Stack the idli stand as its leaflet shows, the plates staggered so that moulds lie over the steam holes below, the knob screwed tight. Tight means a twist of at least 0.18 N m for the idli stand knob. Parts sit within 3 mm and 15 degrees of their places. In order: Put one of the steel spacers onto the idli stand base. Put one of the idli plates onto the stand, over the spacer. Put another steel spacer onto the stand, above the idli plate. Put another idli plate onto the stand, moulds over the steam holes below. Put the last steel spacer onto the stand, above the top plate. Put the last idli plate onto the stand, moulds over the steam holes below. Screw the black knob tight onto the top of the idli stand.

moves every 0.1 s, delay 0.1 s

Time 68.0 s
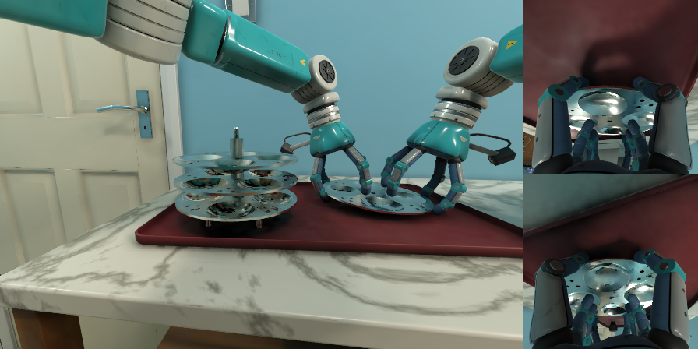C512 R565529352468594511413476456081t500453623i550500623m500546623r453500623e588472274 L539529361532594488462524589081t500548623i547500623m500454624r453500623e467469321 E522511

Ri494500500
R498497499t500502500 L501498498t500496500
R498492498501501500500i493500500 L501492498500501499500
R498484498501503500500 L501485499500503499500t500496500
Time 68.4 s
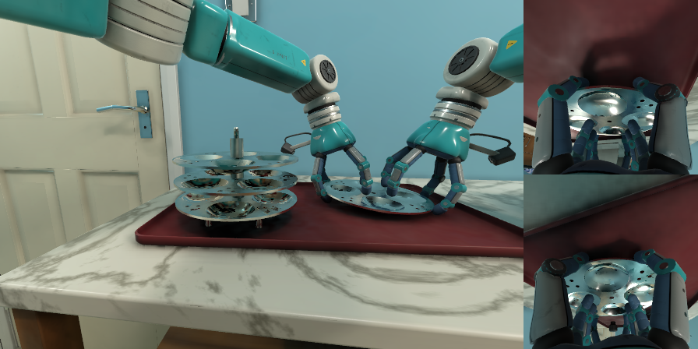C512 R565529352468594511413475456081t500453623i550500623m500546623r453500623e588471274 L539529361532594488462524589081t500548623i547500623m500454624r453500623e467469321 E522511

R496474497500504500500t500502501i492500501 L500474499500505500500t500496500
R493468496500505500500 L498468498500506500500t500496500
R489464495501506500500i492500500e504472493 L493463497500506500500i499500500
R483462493501507500500t500502500i491500500 L488462496500507500500
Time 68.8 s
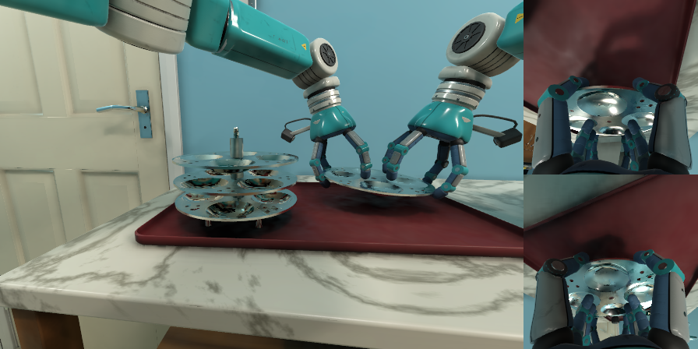C512 R564520351469594513411476461080t500453624i549500623m500546623r453500623e590465272 L538520362531594487467524591081t500548623i547500623m500454624r453500623e468465320 E522511

R476464490500508500500 L482464495500508499500
R471469488500508500500 L476469495500509500500t500496500
R467474488500509500500 L472474495500510500500
R463479486500510500500t500501499 L469478493500510500500m500500499e470480504
